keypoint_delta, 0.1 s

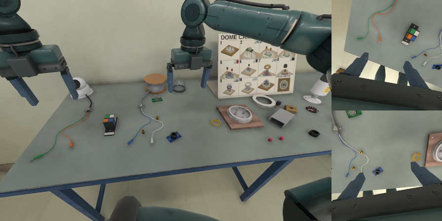R 74 234 410, 0 100 0, 97 0 24, 110. L -294 200 294, -1 100 -1, 95 1 31, 84. Base. Head -14 40. Camera 400, 0 64 77, 100 0 0

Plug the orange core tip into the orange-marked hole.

R500500500 L487547496465500496537502506 B500500500 E501499
